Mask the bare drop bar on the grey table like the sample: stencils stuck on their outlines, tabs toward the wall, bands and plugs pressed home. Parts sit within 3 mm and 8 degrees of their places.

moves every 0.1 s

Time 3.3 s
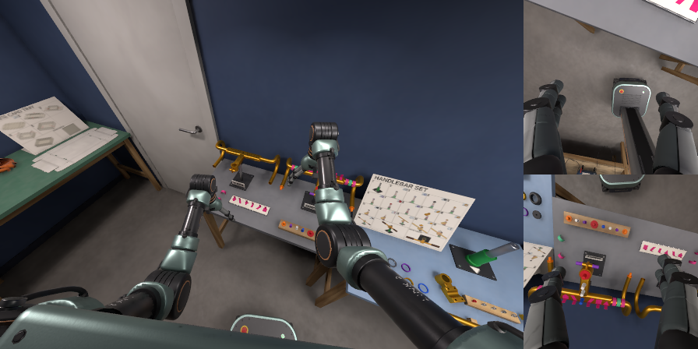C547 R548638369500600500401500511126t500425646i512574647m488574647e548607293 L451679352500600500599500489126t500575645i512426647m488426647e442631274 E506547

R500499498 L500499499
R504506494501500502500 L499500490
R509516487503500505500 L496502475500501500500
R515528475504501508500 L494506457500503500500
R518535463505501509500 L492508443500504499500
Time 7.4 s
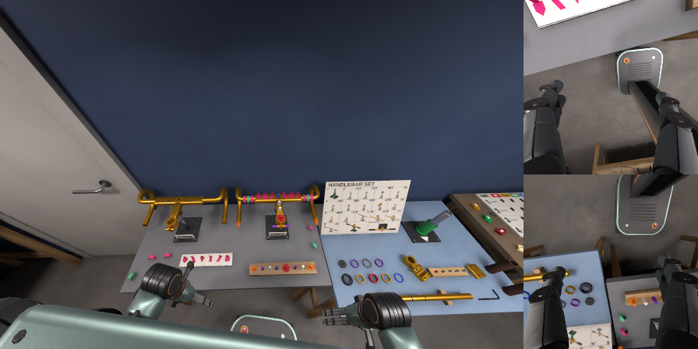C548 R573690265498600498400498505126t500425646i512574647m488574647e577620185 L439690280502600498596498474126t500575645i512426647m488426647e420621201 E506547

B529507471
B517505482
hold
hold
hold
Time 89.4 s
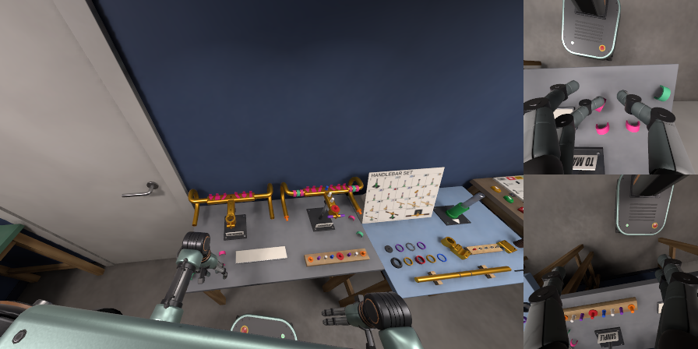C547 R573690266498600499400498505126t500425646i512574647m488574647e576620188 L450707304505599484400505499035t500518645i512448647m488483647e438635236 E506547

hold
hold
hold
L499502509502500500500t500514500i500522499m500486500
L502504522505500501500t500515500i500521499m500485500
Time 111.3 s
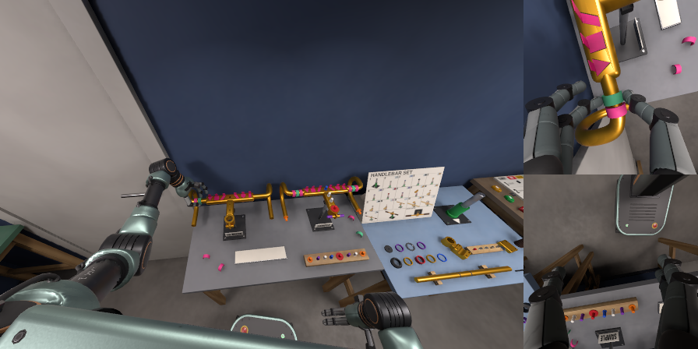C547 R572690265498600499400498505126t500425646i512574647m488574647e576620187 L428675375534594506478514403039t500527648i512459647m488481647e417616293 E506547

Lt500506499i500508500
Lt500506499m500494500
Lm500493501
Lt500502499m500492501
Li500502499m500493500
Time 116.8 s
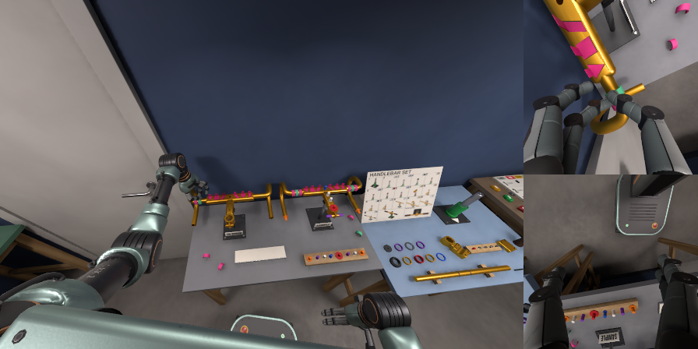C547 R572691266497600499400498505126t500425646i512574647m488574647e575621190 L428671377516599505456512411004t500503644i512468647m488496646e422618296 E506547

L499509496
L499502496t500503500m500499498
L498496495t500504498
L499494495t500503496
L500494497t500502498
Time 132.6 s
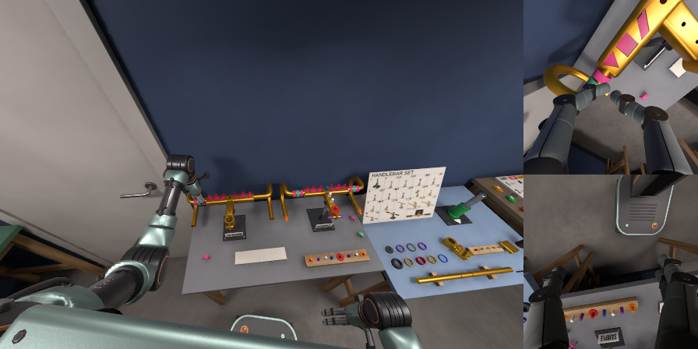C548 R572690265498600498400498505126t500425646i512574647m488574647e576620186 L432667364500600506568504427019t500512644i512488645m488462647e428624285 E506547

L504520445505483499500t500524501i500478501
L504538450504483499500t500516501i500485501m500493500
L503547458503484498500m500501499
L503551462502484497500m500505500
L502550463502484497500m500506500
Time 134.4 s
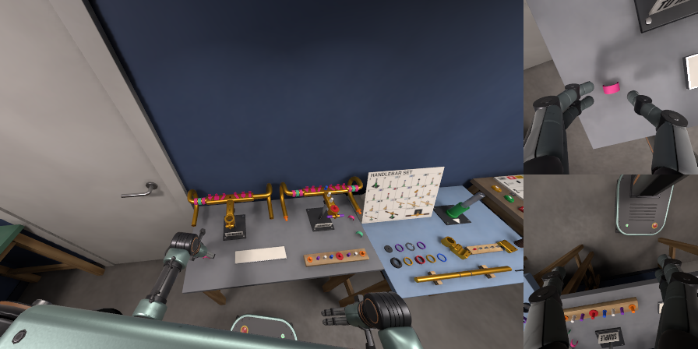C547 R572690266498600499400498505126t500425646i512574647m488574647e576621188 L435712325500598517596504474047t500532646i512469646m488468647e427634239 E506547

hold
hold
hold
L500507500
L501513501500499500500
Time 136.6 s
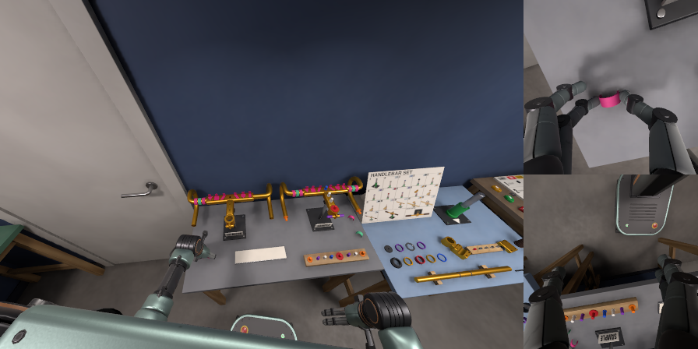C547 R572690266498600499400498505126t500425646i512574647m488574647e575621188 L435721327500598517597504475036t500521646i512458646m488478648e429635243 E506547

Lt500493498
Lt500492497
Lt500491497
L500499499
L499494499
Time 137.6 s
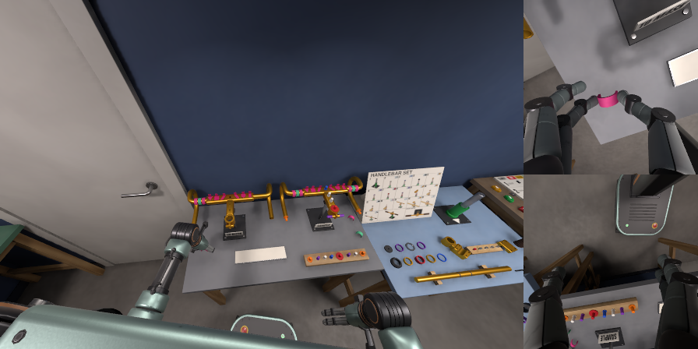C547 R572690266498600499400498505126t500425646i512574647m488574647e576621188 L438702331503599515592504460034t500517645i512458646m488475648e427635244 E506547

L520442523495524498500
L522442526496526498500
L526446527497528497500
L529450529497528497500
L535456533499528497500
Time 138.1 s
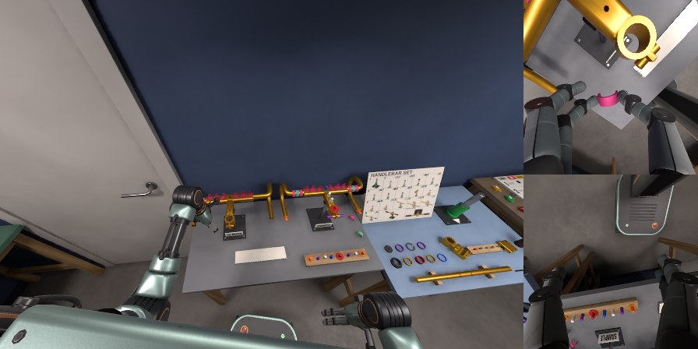C547 R572690266498600499400498505126t500425646i512574647m488574647e576621188 L450674344512599505564497423034t500517645i512458646m488475649e434634264 E506547

L540464536500528498500
L545472537502527498500
L548479539503526498500
L549488539504526499500
L550494540504526499500
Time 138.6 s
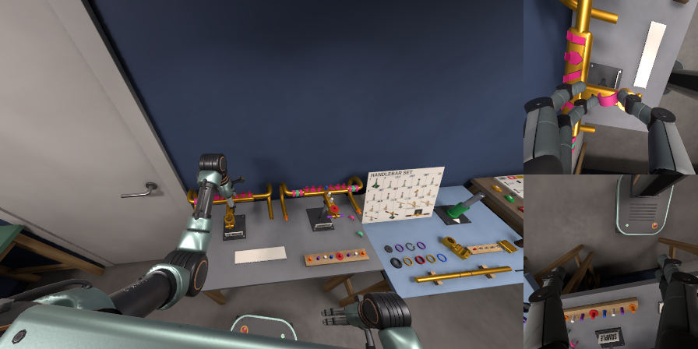C547 R572690265498600499400498505126t500425646i512574647m488574647e575620187 L473661363516599501521498402033t500517645i512458646m488475649e454624287 E506547

L548505538505524500500
L545512536505522500500
L534517527504517500500
L523516519503511500500
L513513510502506499500
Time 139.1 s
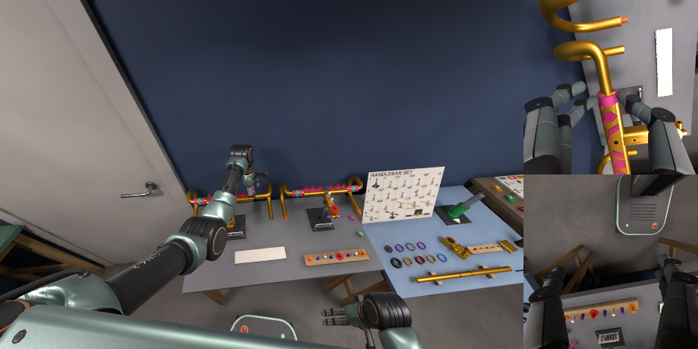C547 R572690265498600499400498505126t500425646i512574647m488574647e575620187 L494666379516599501487503401033t500517645i512458646m488475649e465610301 E506547

L506507505501504499500
L502503501
L499500500501500500500
L499500499
hold
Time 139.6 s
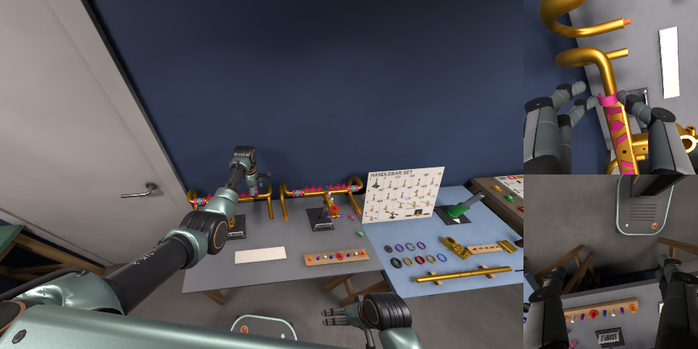C547 R572690265498600499400498505126t500425646i512574647m488574647e575620187 L496669381517599501483504401033t500517645i512458646m488475649e465608303 E506547

L500500499500500500500
L499503498497500502500
L499506497494500504500
L499507497
L500506498
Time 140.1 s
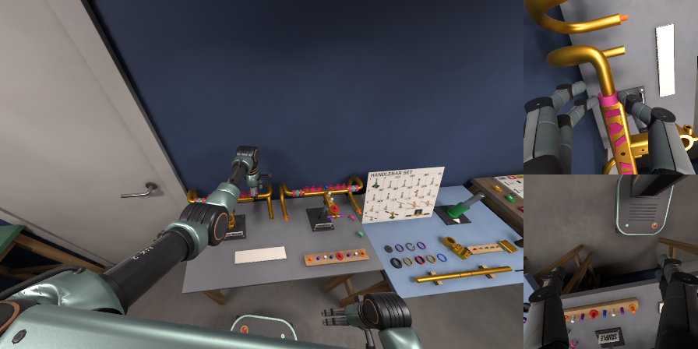C547 R572690265498600499400498505126t500425646i512574647m488574647e575620187 L496671380513599496483498401033t500517645i512458646m488475649e466603306 E506547

L499506498
L499505499
L499507498
L499508499
L499506499
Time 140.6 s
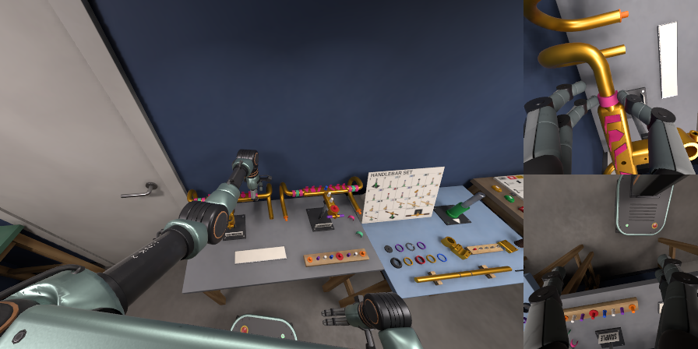C547 R572690265498600499400498505126t500425646i512574647m488574647e575620187 L496675380513599496483498401034t500518645i512458646m488476648e466603307 E506547

hold
L499502499t500502500
Lt500504501
L499502499t500504501
Lt500501501
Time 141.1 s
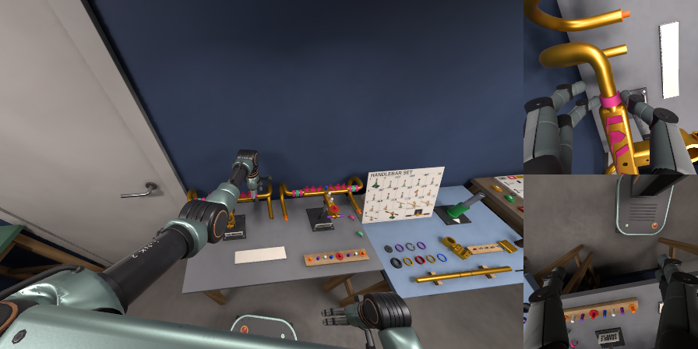C547 R572690265498600498400498505126t500425646i512574647m488574647e575620187 L496676381513599497483499401037t500522646i512458646m488479648e466602308 E506547

Lt500509500i500508500m500494500
Lt500507499m500494500
Lt500506499i500508500m500494500
Lt500508499m500493500
Lt500506500
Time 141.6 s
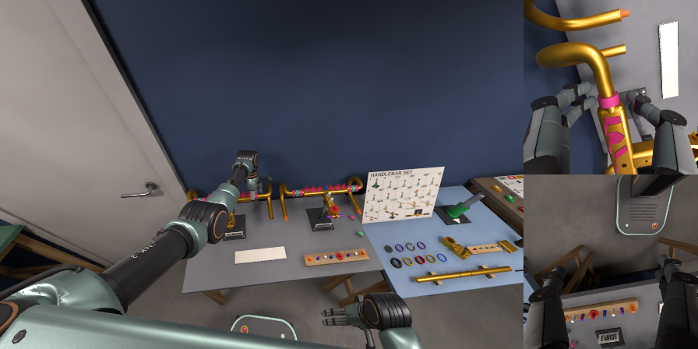C547 R572690265498600499400498505126t500425646i512574647m488574647e575620187 L496676380513599496483498401047t500533645i512466646m488471648e466602308 E506547

Lt500503500m500495499
Lm500498499
hold
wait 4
L499499498
hold
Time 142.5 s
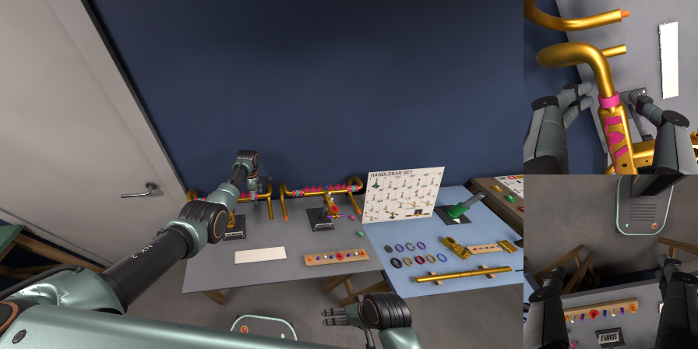C547 R572690265498600499400498505126t500425646i512574647m488574647e575620187 L496676380513599496483498401050t500534646i512467646m488468647e465602307 E506547

hold
L499499498
hold
L499498498
L499492499
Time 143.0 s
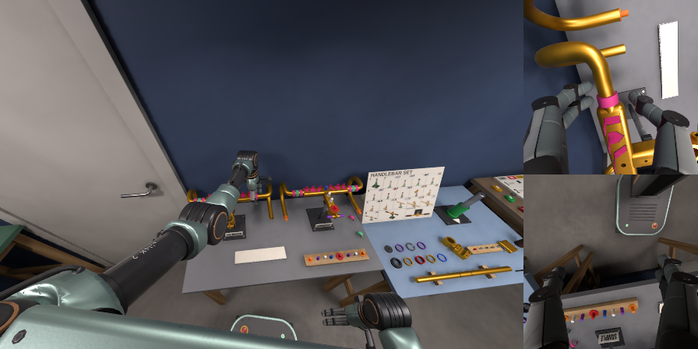C547 R572690265498600499400498505126t500425646i512574647m488574647e575620187 L496676380513599496483498401050t500534646i512467646m488468647e465603307 E506547

L499487499500502500500
L499485499502511499500
L499487498505521498500
L499491498508529498500
L499494498508531498500
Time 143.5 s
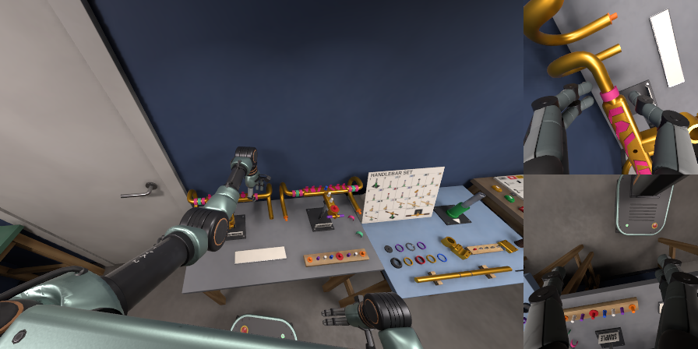C547 R572690265498600499400498505126t500425646i512574647m488574647e575620187 L495670380514599499459505409050t500534646i512467646m488468647e466607304 E506547

L499497499507526498500
L498499499505518498500
L499499499502510499500
hold
hold
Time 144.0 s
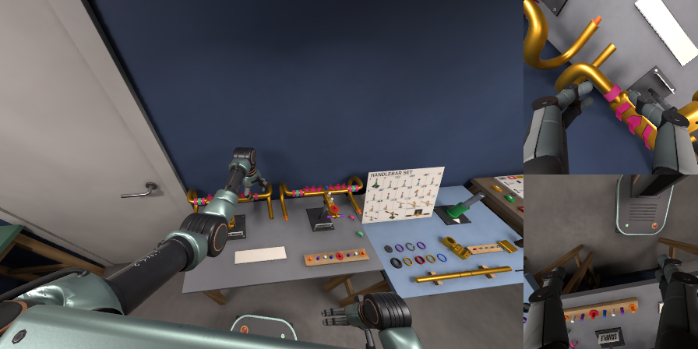C547 R572690265498600499400498505126t500425646i512574647m488574647e575620187 L495670380517599501435512425050t500534646i512467646m488468647e465609302 E506547

L499499499
Lt500491500m500506500
Lt500494501m500505501
Lt500494501m500505501
Lt500494501m500505501
Lt500492500m500506500
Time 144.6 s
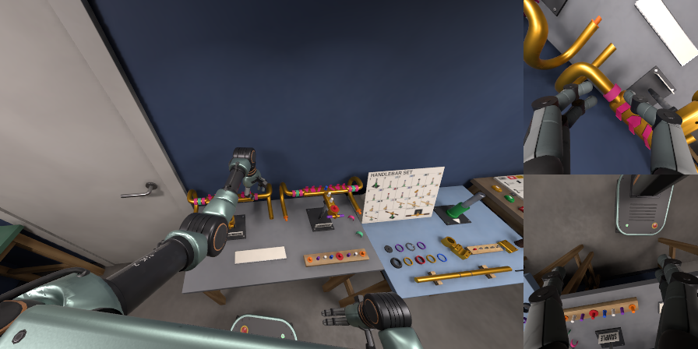C547 R572690265498600499400498505126t500425646i512574647m488574647e575620187 L495670380517599501435512425039t500526647i512467646m488473648e465609302 E506547

Lt500492500m500507500
Lt500491499m500507499
Lt500491499m500507499
Lt500491498m500507499
Lt500491498m500507499
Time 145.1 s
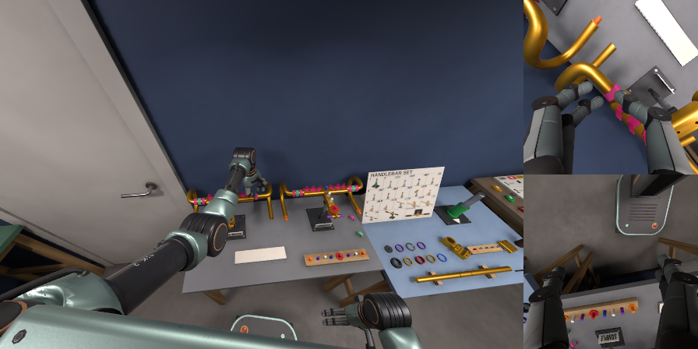C547 R572690265498600499400498505126t500425646i512574647m488574647e575620187 L495670380517599501435512425020t500513645i512467646m488483647e465609302 E506547

Lt500493498m500507499
Lm500507499
Lm500507498
Lt500499500m500506498
L499500499
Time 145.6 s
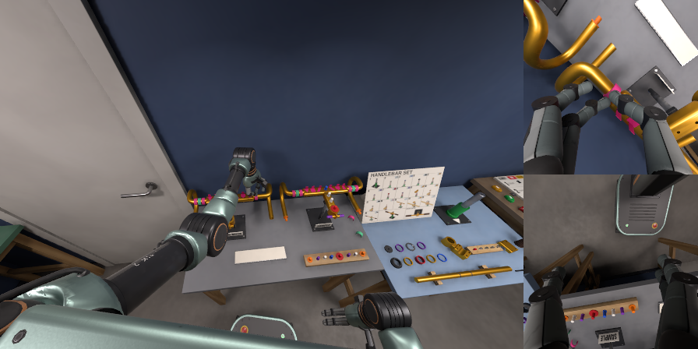C547 R572690265498600499400498505126t500425646i512574647m488574647e575620187 L495670380517599501435512425008t500506644i512467646m488494645e465609302 E506547

L499502499
L500504499
L500506499m500501500
L500509499
L500514499t500502501
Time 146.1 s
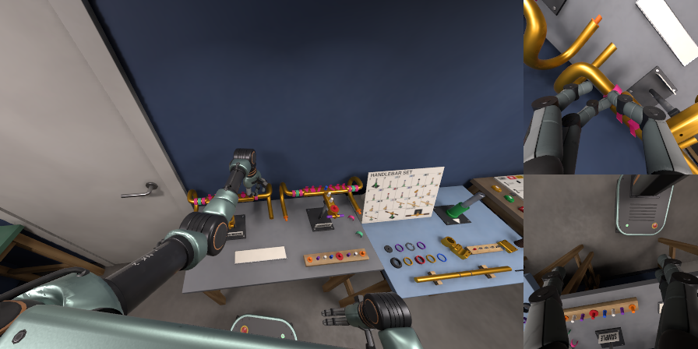C547 R572690265498600499400498505126t500425646i512574647m488574647e575620188 L496671381517599502435512425006t500504643i512467646m488494645e465608303 E506547

L500519498500500500500t500503502m500503499
L500522498t500505504m500504499
L500523498t500507506m500505499
Lt500509507m500506499
Lt500510508m500508499
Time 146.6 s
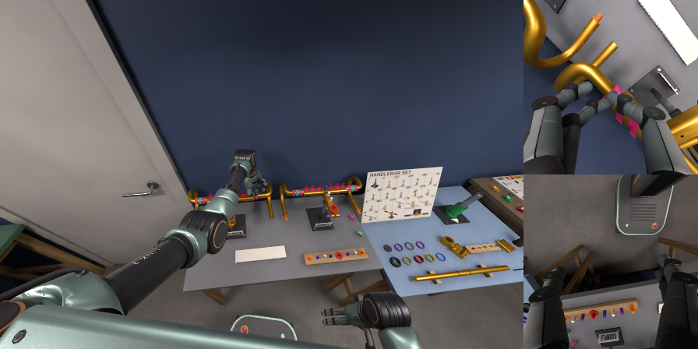C547 R573690267498600499400498505126t500425646i512574647m488574647e576621191 L496671383517599504435514425006t500503643i512467646m488494645e466608307 E506547

Lt500513508m500509498
L500521499
L500507499499500500500t500503500m500500499
L498491496500500499500t500505500
L492478486499500497500t500505499
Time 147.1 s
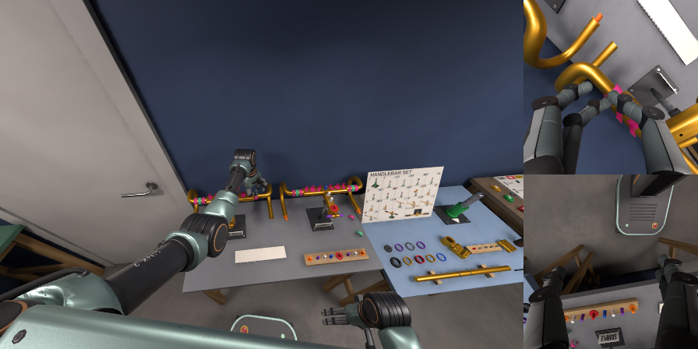C547 R572690266498600499400498505126t500425646i512574647m488574647e575621188 L495670380517599504435514425007t500506644i512467646m488495645e465610301 E506547

L485469472498500494500
L477478456496500492500t500499500
L471490446496500492500
L468501443496501493500t500498500
L470506445497501495500t500498500
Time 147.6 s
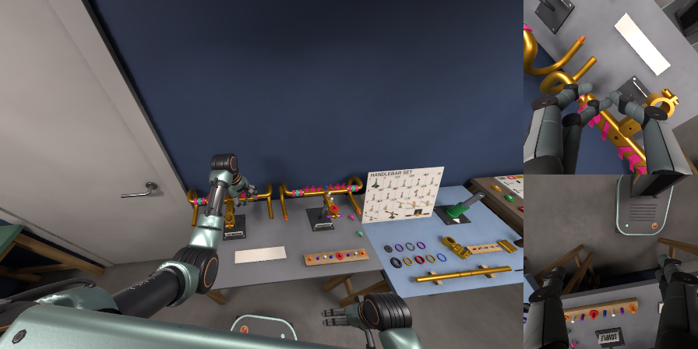C547 R572690265498600499400498505126t500425646i512574647m488574647e576620188 L484662360528596499437518424008t500507644i512467646m488495645e458625284 E506547

L471510446
L471513443
L471514443499500501500
L470516442499500502500
L470517445500500504500
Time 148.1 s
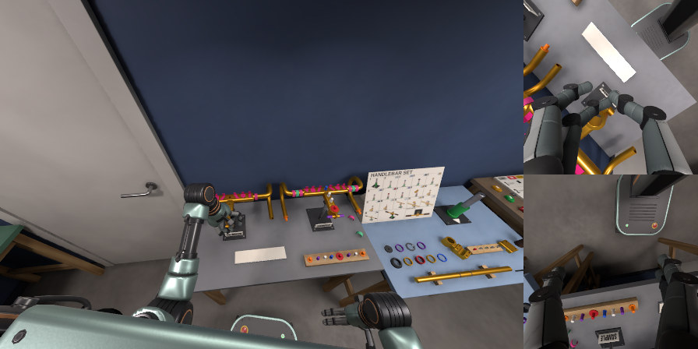C547 R572690265498600499400498505126t500425646i512574647m488574647e575620187 L470668332529596498437517424008t500506644i512467646m488495645e444636257 E506547

L470519445500500505500
L471519448500501506500
L471521447499501507500
L471521448500501508500
L471521448500500508500
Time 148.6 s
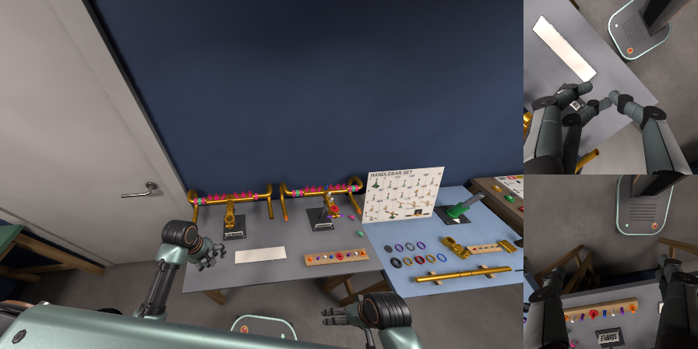C547 R572690266498600499400498505126t500425646i512574647m488574647e576621188 L454679304518598498435510425008t500506644i512467646m488495645e430633228 E506547

L470521448500501509500
L471521450500501509500
L475518457500501508500
L480514466500500506500
L486509477500500504500
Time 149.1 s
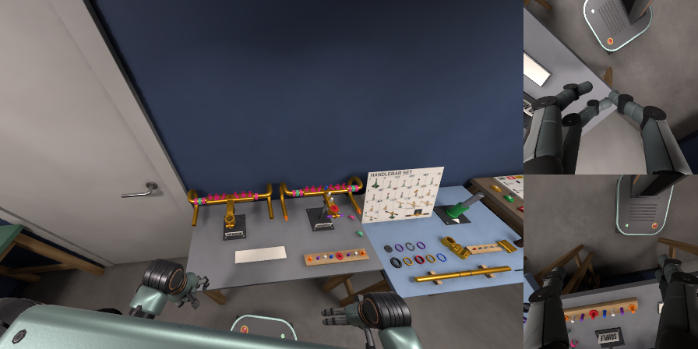C547 R572690266498600499400498505126t500425646i512574647m488574647e576621188 L441689282504600498433502426008t500506644i512467646m488495645e420621207 E506547

L492506485500500503500
L496503493
L499501497
hold
hold
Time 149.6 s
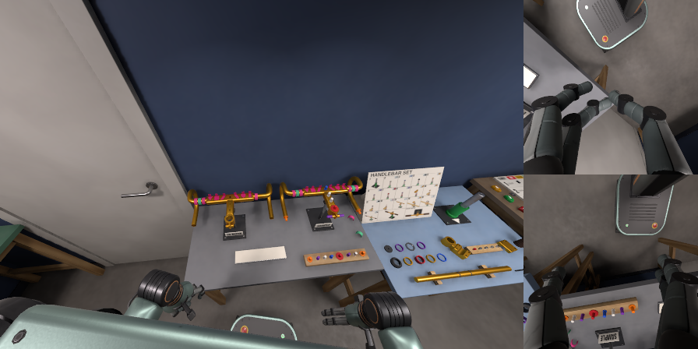C547 R572690266498600499400498505126t500425646i512574647m488574647e575621188 L438690277502600498433500426008t500506644i512467646m488495645e418619203 E506547

hold
L500500501
L501500502
hold
L500500501
hold
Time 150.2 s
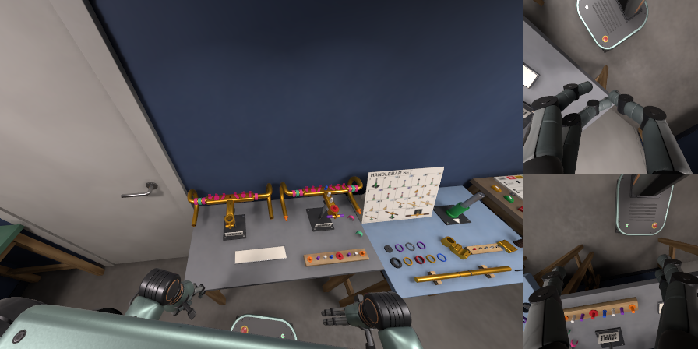C547 R572690266498600499400498505126t500425646i512574647m488574647e575621188 L438690278502600498433500426008t500506644i512467646m488495645e419619203 E506547

hold
B500499501
B500497507
B500493521
B500489538
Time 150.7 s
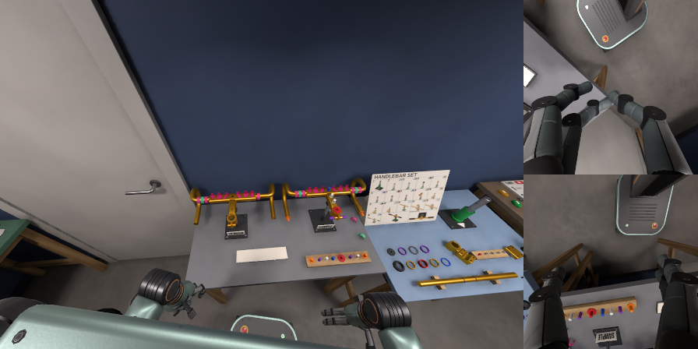C547 R573690266498600499400498505126t500425646i512574647m488574647e575621187 L439690278502600498433500426008t500506644i512467646m488495645e418619204 E506547

B501485554
B501481565
B501479572
B501479572
B501480571
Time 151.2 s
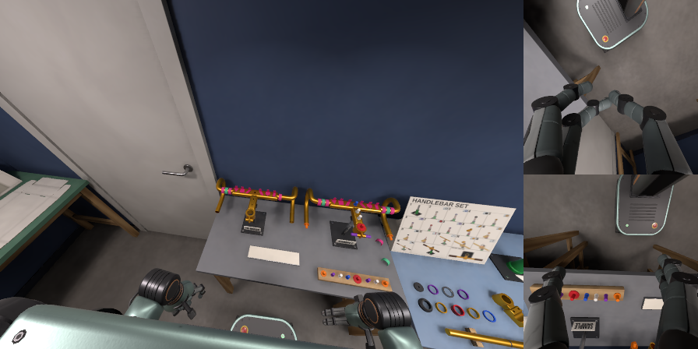C547 R572690266498600499400498505126t500425646i512574647m488574647e573621187 L438690278502600498433500426008t500506644i512467646m488495645e416619206 E506547

B501482563
B500484554
B500488541
B500493524
hold
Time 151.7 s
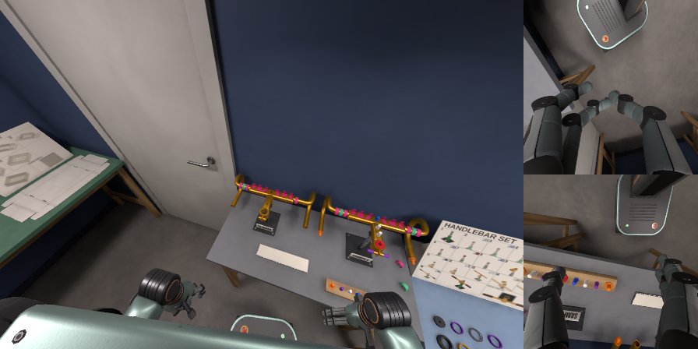C547 R572690266498600499400498505126t500425646i512574647m488574647e574621188 L438690278502600498433500426008t500506644i512467646m488495645e417619204 E506547

hold
hold
R511502504500505499500t500507500i500493500m500493500 B500500501
R525507509501512498500t500512500i500488500m500488500
R541511514501518496500t500511500i500489500m500489500
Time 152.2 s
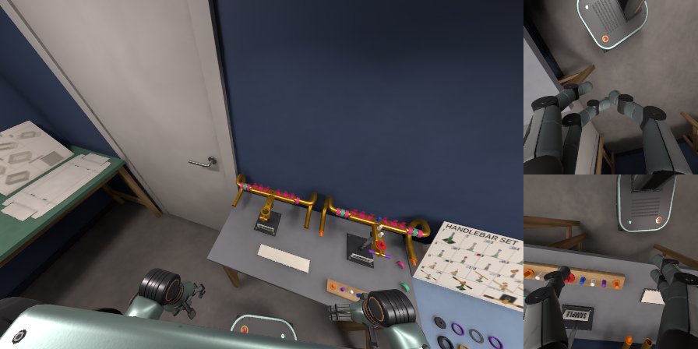C547 R579692268500600499401500516113t500434646i512564647m488564647e583620190 L439690278502600498433500426008t500506644i512467646m488495645e419619203 E506547

R550513518502523496500t500509499i500490499m500490499
R554514519502525496500t500507500i500489500m500489500
R554514519502525496500t500506500i500489500m500489500
R553514519503526496500t500506500i500488500m500488500
R552513518503526497500t500507500i500489500m500489500
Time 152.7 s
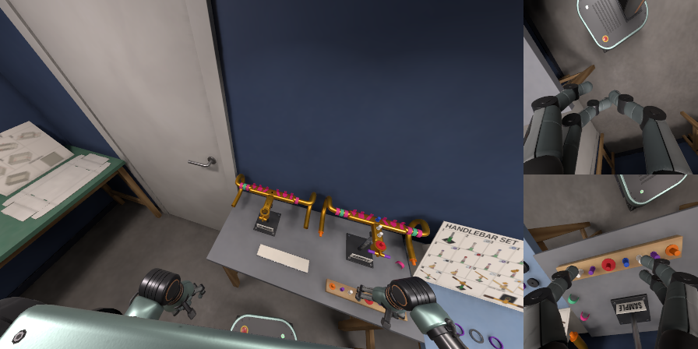C547 R606700277507600501418505557085t500445646i512548647m488548647e604615201 L438690278502600498433500426008t500506644i512467646m488495645e418619203 E506547

R553513518504526497500t500507500i500489500m500489500
R555513518504526497500t500508500i500488500m500488500
R554513518504526498500t500509500i500489500m500489500
R553513518505526498500t500509500i500495500m500495500
R552513517505526498500t500509500i500496500m500496500
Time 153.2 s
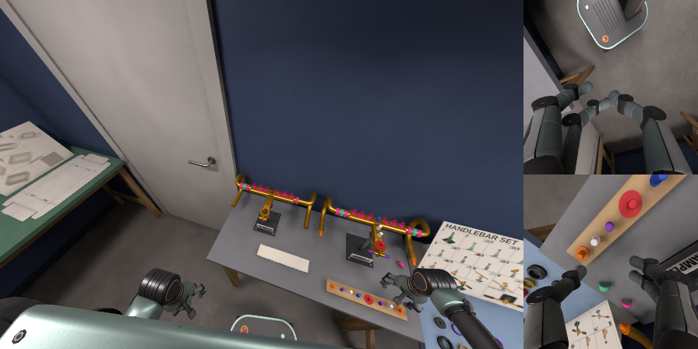C547 R634707287511599504453502588059t500458646i512534647m488534647e612614213 L438690278502600498433500426008t500506644i512467646m488495645e418619203 E506547

R552513517505526497500t500510500
R544511514505522498500t500504499i500494499m500494499
R534509511504517498500t500517496i500484497m500484497
R523506507503512498500t500503500i500498500m500498500
R514503505502508499500i500504501m500504501
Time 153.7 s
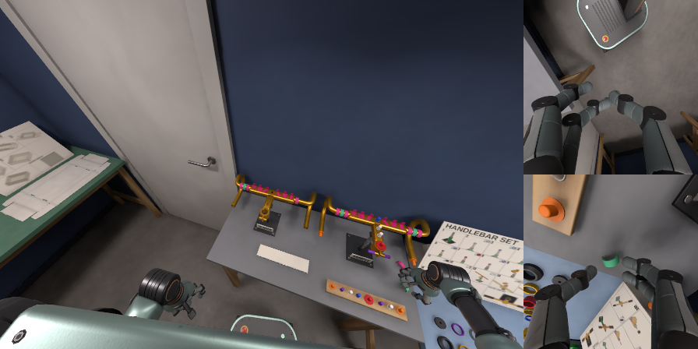C547 R653712293515599506484496599037t500470645i512525646m488525646e613617226 L438690278502600498433500426008t500506644i512467646m488495645e418619203 E506547

R506501502i500508501m500508501
R501499500501501499500
hold
hold
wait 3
R499498500
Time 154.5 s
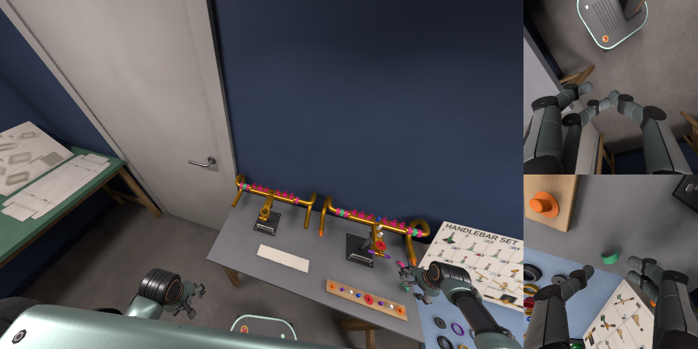C547 R655712293516598507486495599047t500467646i512532646m488532646e613617227 L438690278502600498433500426008t500506644i512467646m488495645e418619203 E506547

hold
hold
hold
R501506500
R502513501500501500500
